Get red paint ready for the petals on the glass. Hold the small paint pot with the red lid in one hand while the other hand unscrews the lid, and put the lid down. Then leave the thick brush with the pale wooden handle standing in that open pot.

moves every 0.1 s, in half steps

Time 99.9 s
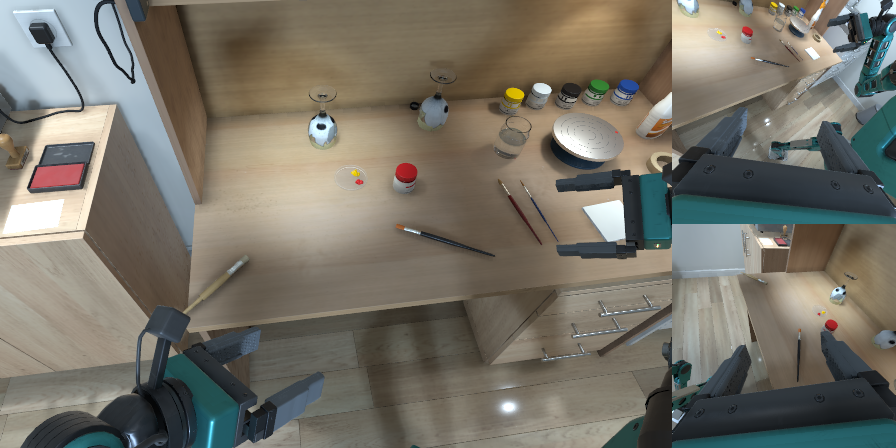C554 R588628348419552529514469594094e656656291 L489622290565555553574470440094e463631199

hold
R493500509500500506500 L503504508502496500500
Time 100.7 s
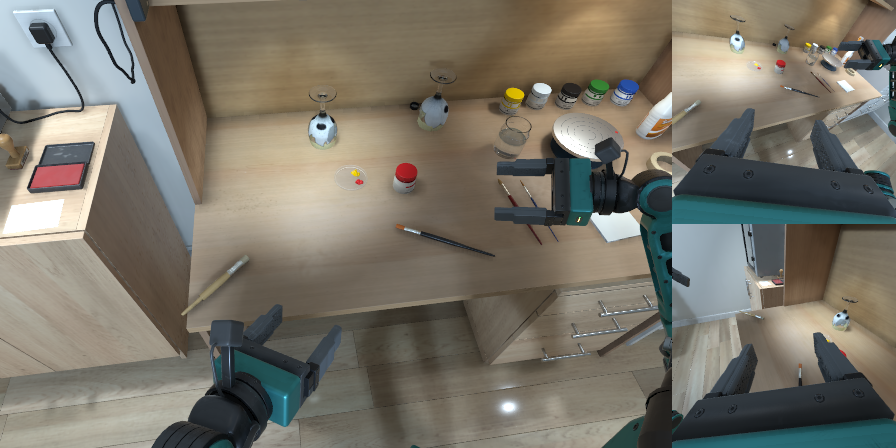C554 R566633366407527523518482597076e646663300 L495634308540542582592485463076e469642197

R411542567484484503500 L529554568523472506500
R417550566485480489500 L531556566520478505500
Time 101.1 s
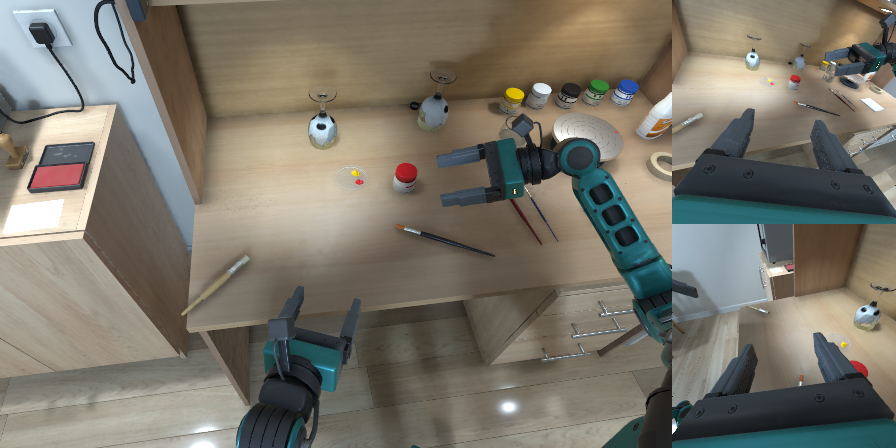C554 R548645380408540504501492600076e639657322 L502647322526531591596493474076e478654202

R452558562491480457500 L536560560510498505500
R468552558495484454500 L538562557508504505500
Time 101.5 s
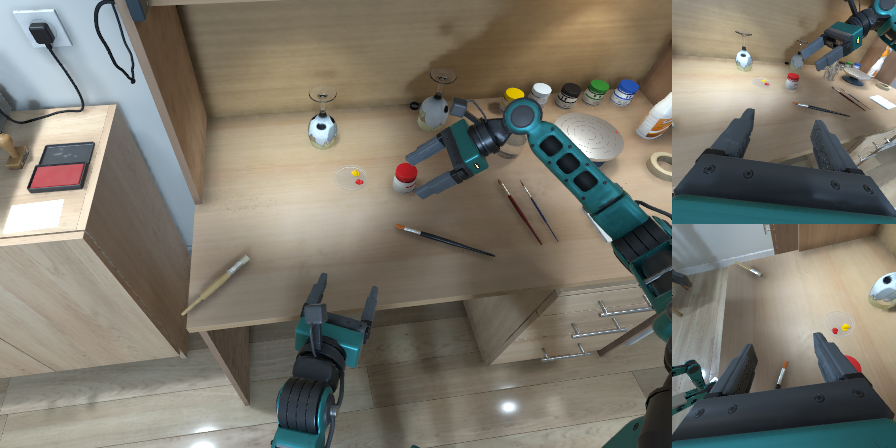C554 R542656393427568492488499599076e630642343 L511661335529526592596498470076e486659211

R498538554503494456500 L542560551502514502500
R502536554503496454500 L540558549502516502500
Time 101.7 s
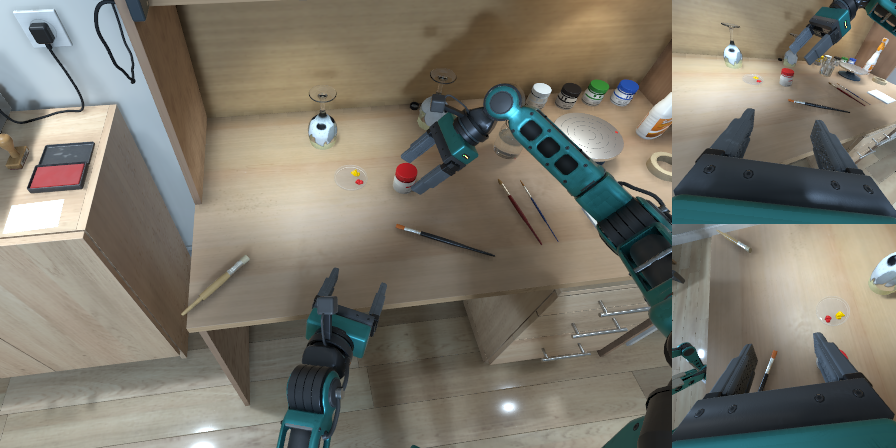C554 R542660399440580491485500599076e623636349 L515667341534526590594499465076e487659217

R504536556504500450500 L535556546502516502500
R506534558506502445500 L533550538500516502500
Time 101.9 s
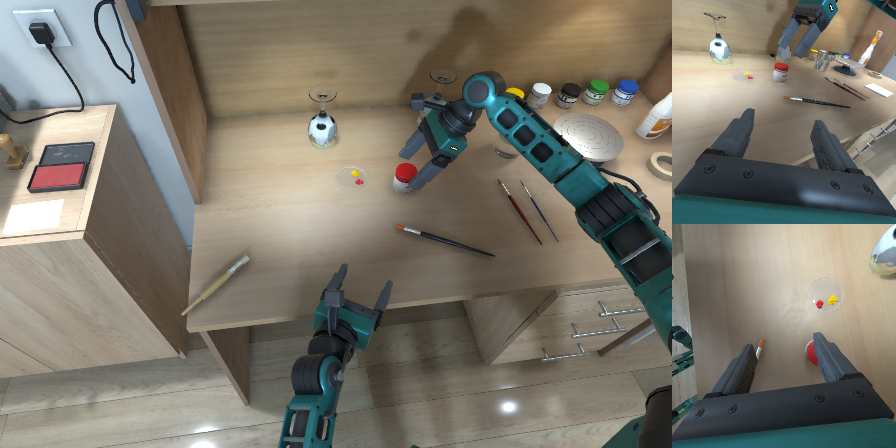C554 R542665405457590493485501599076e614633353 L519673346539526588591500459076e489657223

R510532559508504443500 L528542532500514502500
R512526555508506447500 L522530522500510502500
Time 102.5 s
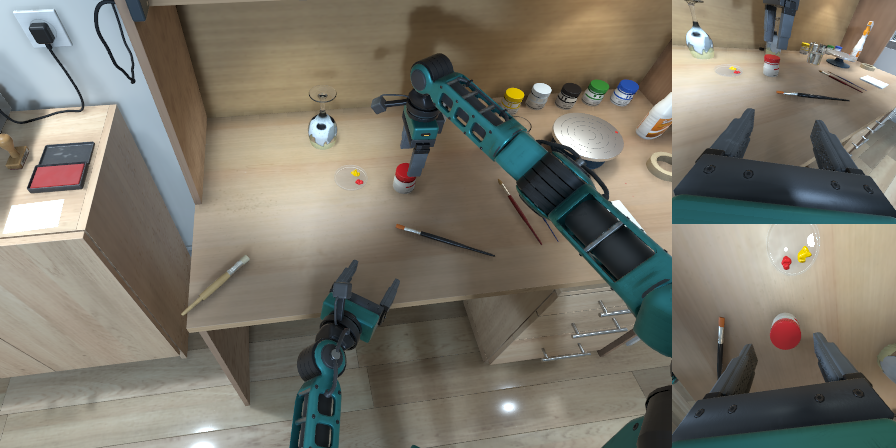C554 R546670418499600500491500600076e585620356 L523679350545526585588500453076e496659230

hold
R498502500500500500500
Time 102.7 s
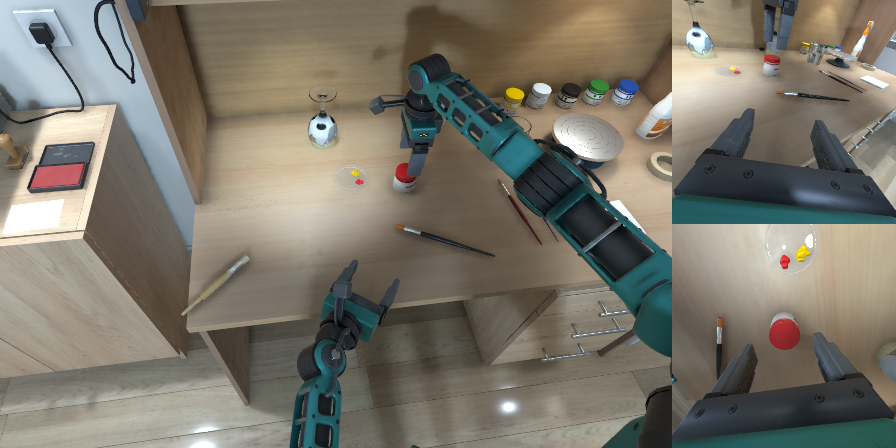C554 R545670418500600500491500600076e584619356 L523679350545526585588500453076e496658230

hold
hold
R500502500500500500494
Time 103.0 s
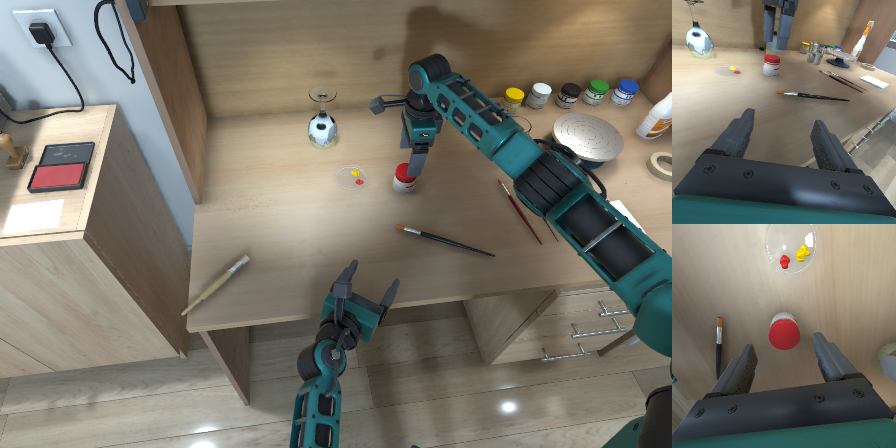C554 R545671418500600500491500600076e584619356 L523679350545526585588500453076e496658230

R500510500
R500520500
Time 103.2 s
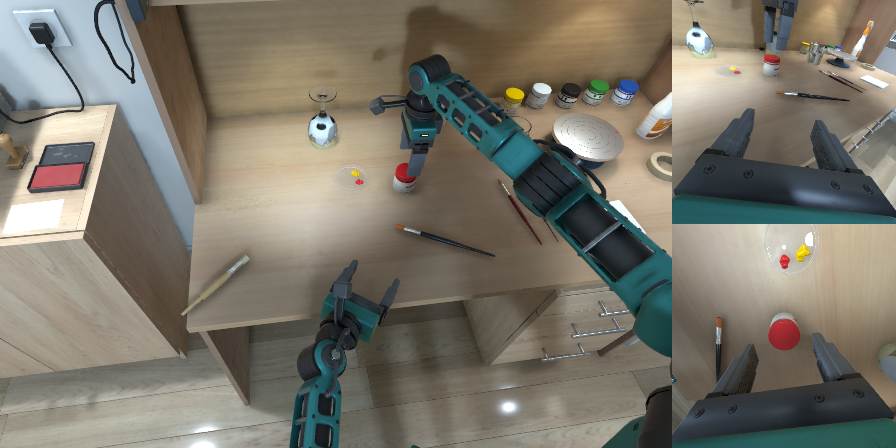C554 R545671418500600500491500600070e584619356 L523679350545526585588500453076e496658230

R500532500
R500540500
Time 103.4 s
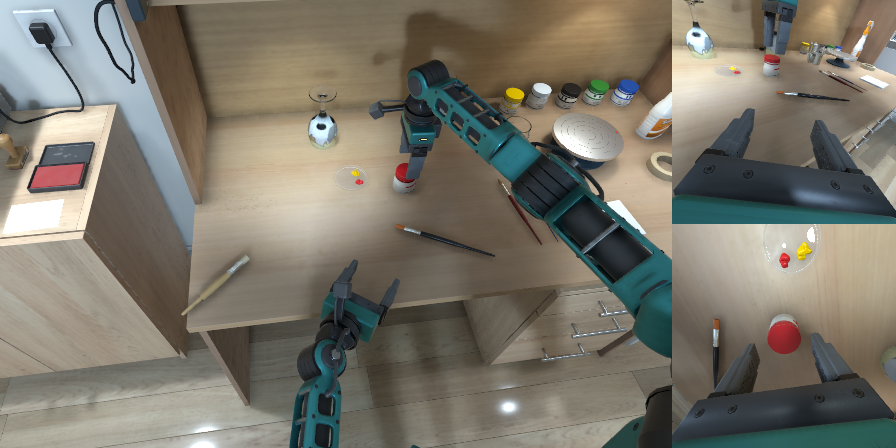C554 R545675418500600500491500600070e583620355 L523679350545526585588500453076e496658230

R498536500
R498526500
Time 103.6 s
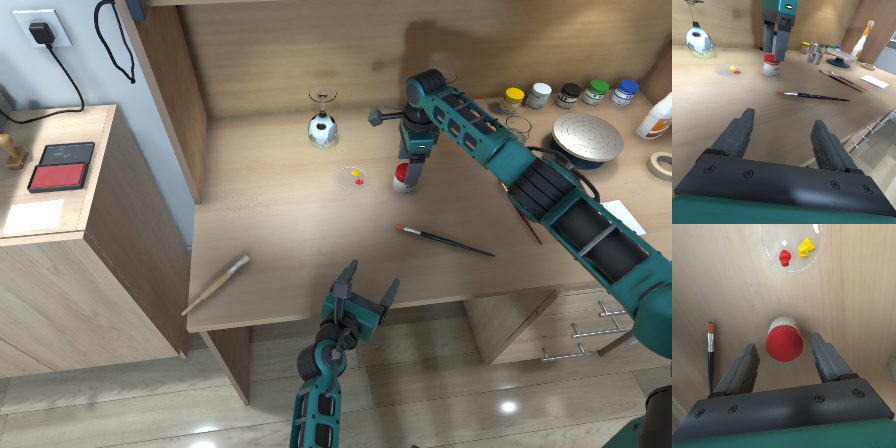C554 R545679418500600500491500600070e582621355 L523679350545526585588500453076e496658230

R500516500
R500508502500500500460
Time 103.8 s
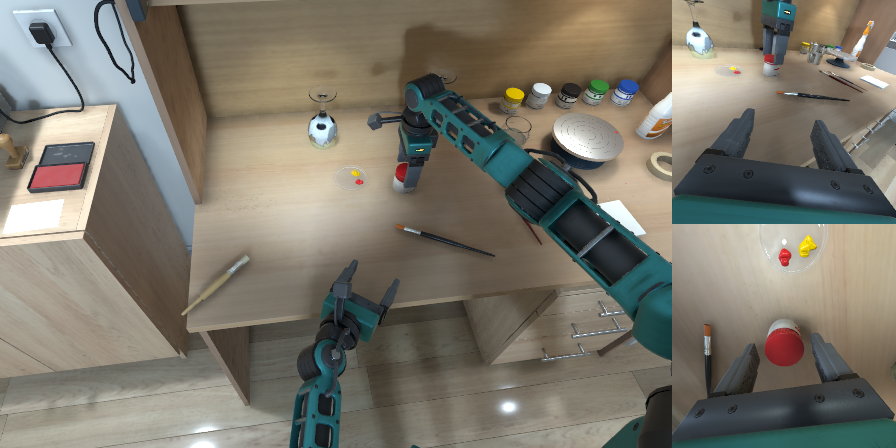C554 R545681418500600500491500600070e581622354 L523679350545526585588500453076e496658230

R500502500500500500460
R500500500500500500460
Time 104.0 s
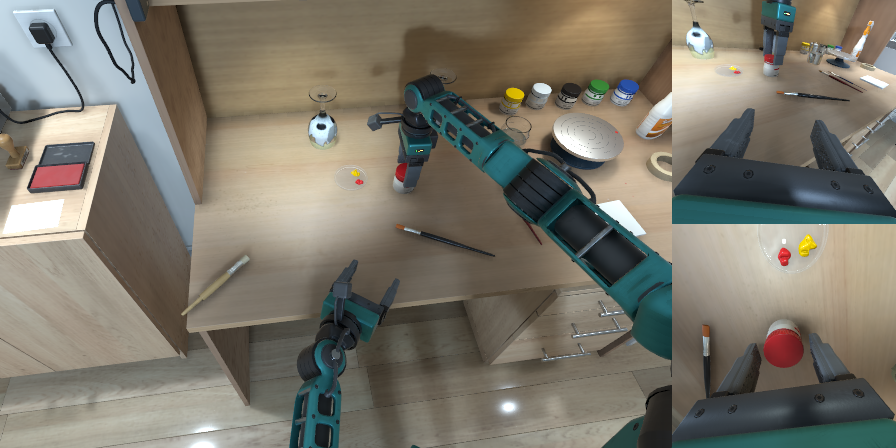C554 R545681418500600500491500600061e581622354 L523679350545526585588500453076e496658230

R500500500500500500460
R498500500500500500460
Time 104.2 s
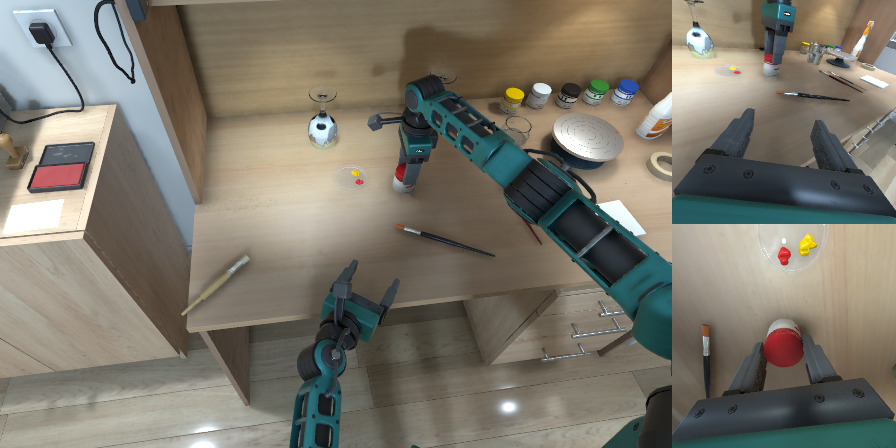C554 R545681418500600500491500600048e581622354 L523679350545526585588500453076e496658230

R500498500500500500490
R500498500500500500490
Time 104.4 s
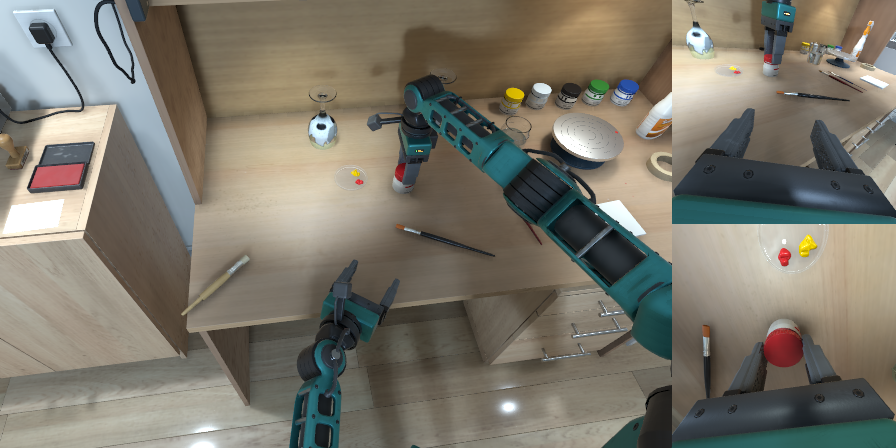C554 R545681418500600500491500600048e581622354 L523679350545526585588500453076e496658230

R500490500500500502490
R498480496
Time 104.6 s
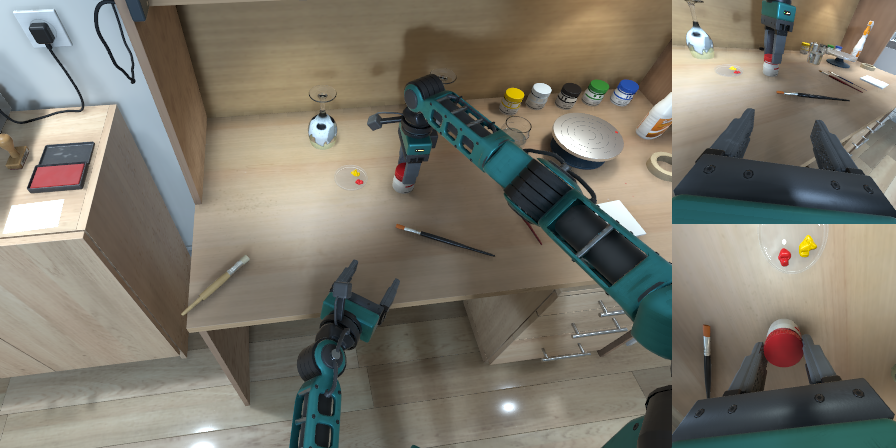C554 R545680418500600500491500600048e581622354 L523679350545526585588500453076e496658230

R491468487
R480460471500502498500
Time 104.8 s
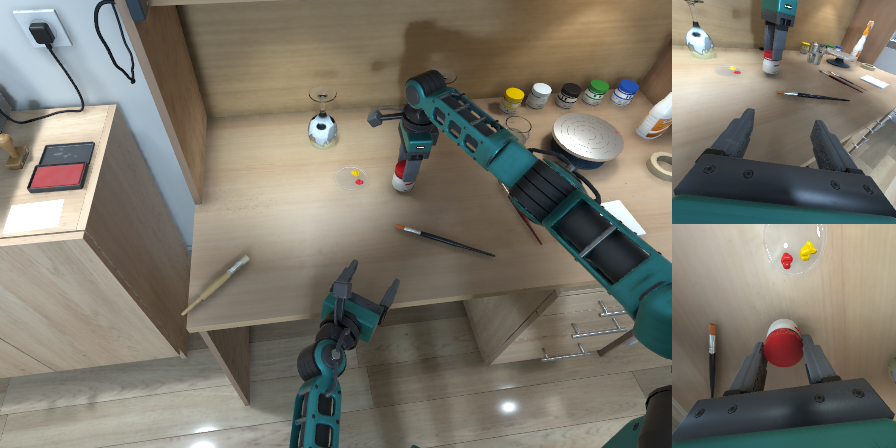C554 R544677417500600500491500600048e584623355 L523679350545526585588500453076e496658230

R466460446
R460468423
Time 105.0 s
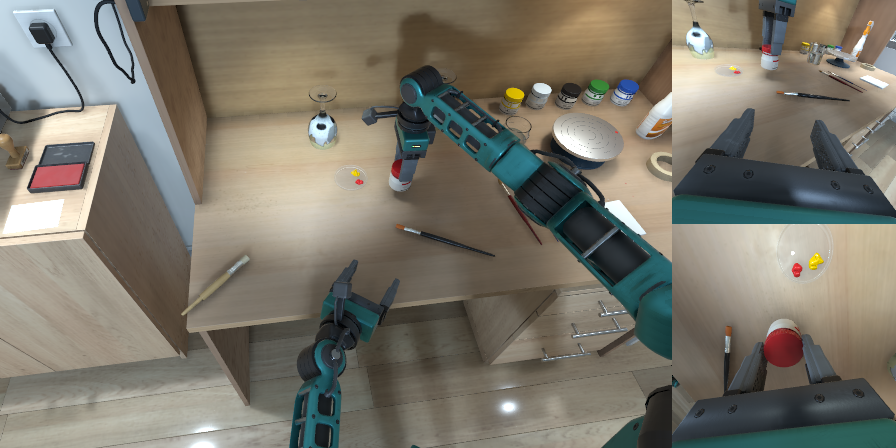C554 R540673412500600500492500600048e587625355 L523679350545526585588500453076e496658230

R463480404e542534495
R466486392498498500500
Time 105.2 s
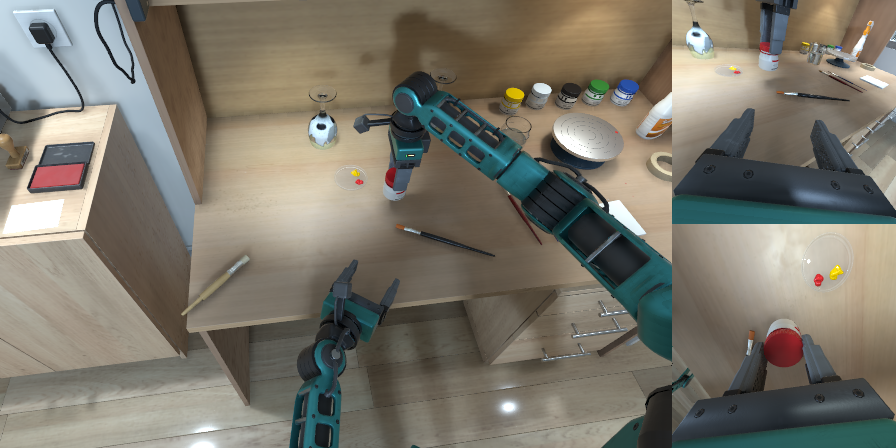C554 R536670401500600501492499600048e592629354 L523679350545526585588500453076e496658230

R473492384498494500500
R479498381498494500500
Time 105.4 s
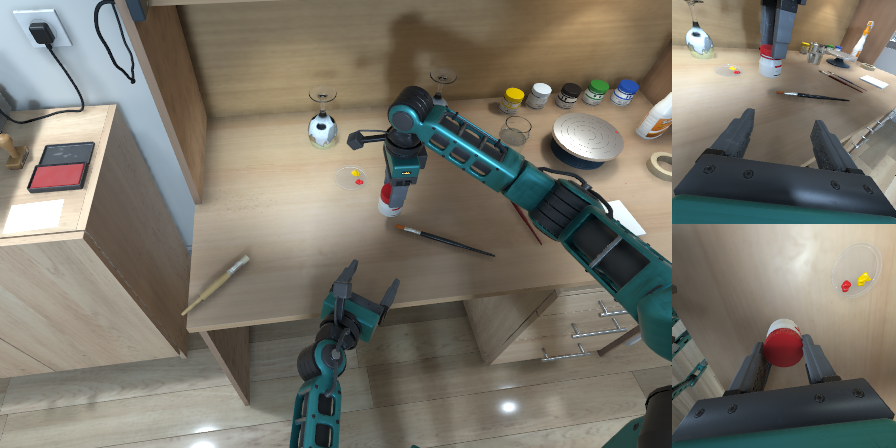C554 R533669389500600501490499599048e595633353 L523679350545526585588500453076e496659230

R483502383498494500500
R486502393498494500500
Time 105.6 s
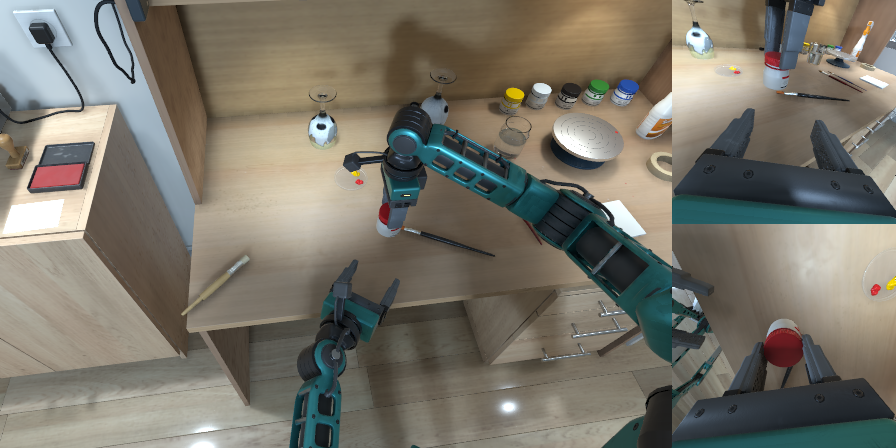C554 R532669376500600501488499599048e598637352 L523679350545526585588500453076e496658230

R490502421498496500500
R494502448498496500500
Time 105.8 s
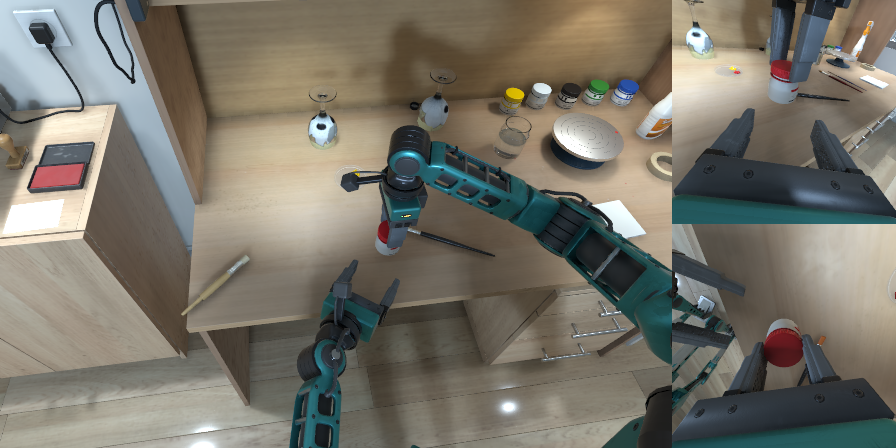C554 R531669366500600500486500599048e598640350 L523679350545526585588500453076e496658230

R496502474
hold
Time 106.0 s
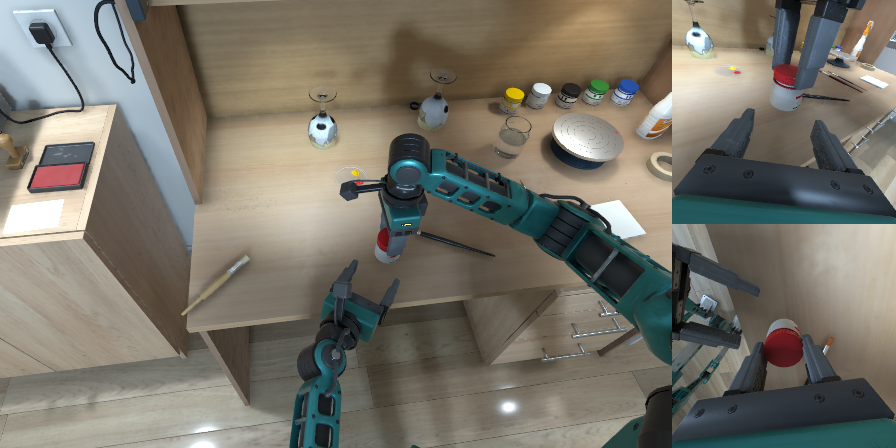C554 R530670363500600500485500599048e598640350 L523679350545526585588500453076e496658230

hold
hold
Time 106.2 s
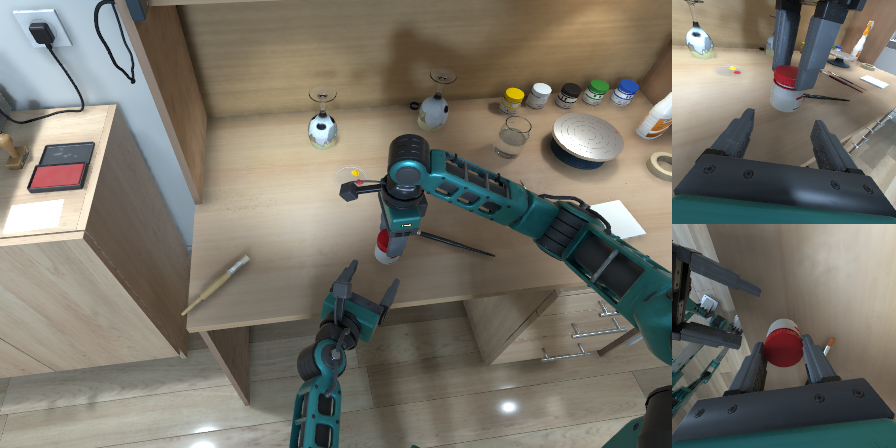C554 R530670363500600500485500599048e598641350 L523679350545526585588500453076e496658230

L505500510500500500492
L512500521
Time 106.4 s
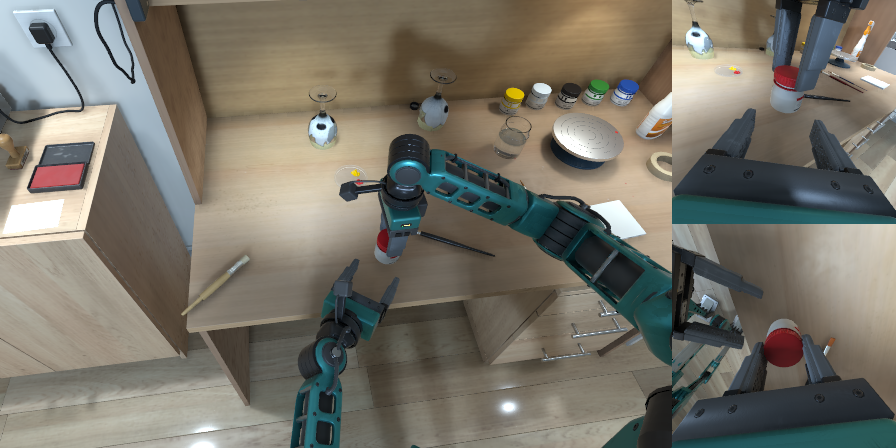C554 R530670363500600500485500599048e598641350 L524679352545526585588500453069e497658231

L521498537
L524500548
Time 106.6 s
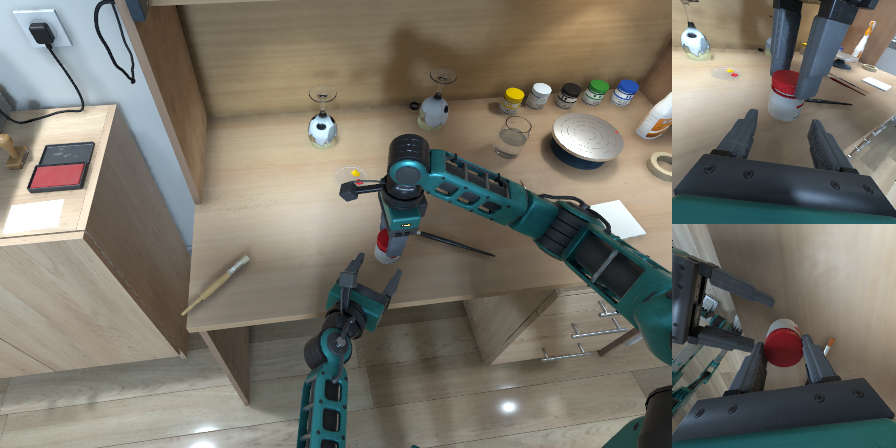C554 R530670363500600500485500599048e598641350 L527679356545526585588500453068e500657235

L524500548
L521500543
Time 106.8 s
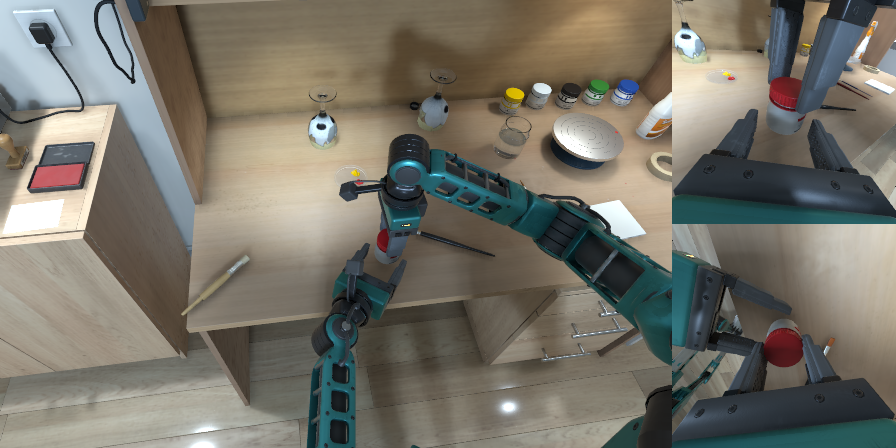C554 R530670363500600500485500599048e598641350 L529679362545526585588500453068e504655241

L516500533
L512500523
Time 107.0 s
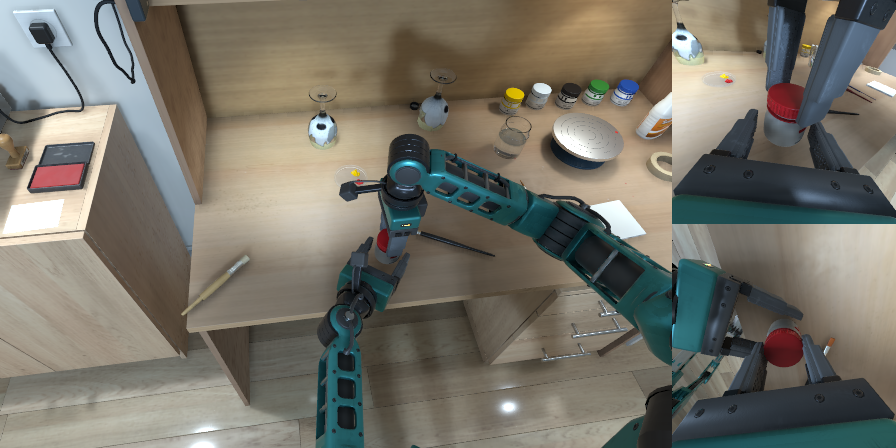C554 R530670363500600500485500599048e598641350 L531679365545526585588500453068e508653245

hold
hold
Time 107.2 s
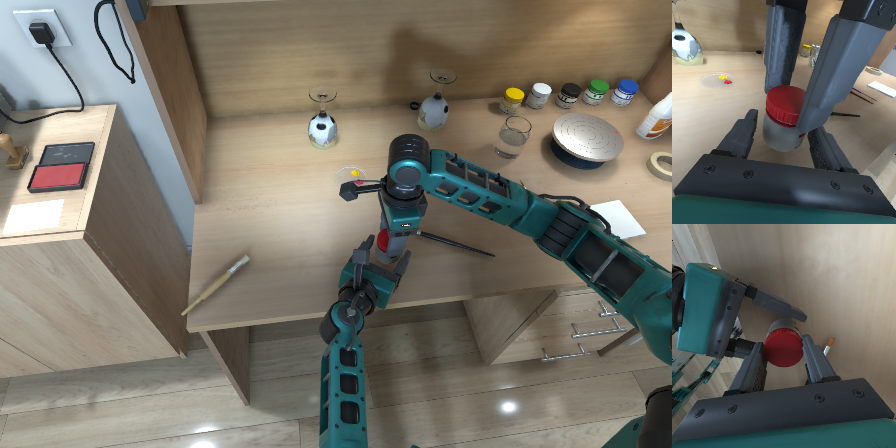C554 R530670363500600500485500599048e598641350 L531679366545526585588500453068e509652246

L500500500
L500500500500500500460
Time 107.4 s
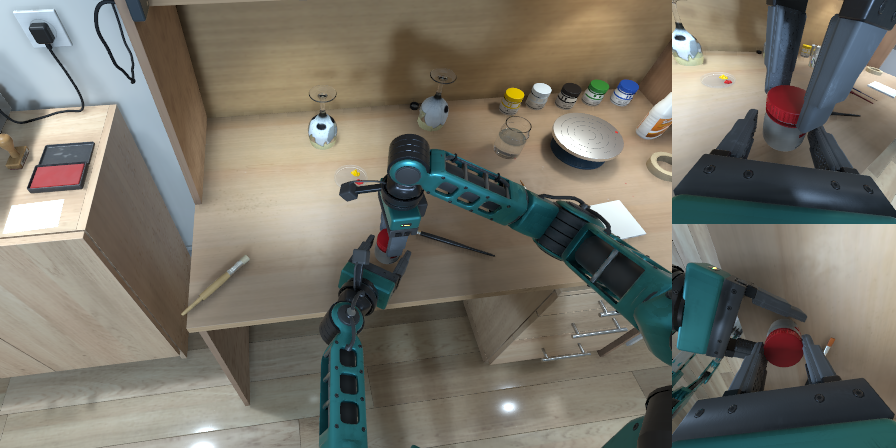C554 R530670363500600500485500599048e598641350 L531679366545526585588500453068e509652246

L500500500500500500460
L500500500500500500460
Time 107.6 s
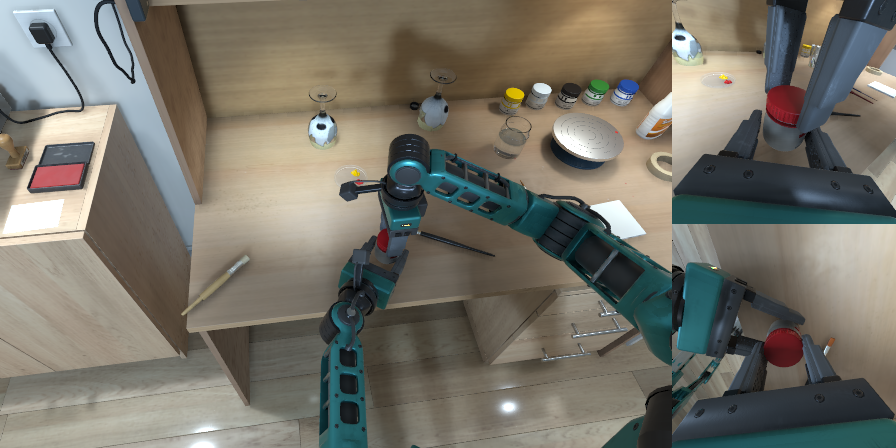C554 R530670363500600500485500599048e598641350 L531679366545526585588500453054e509652246

L500500500500500500460
L500498500500500500460
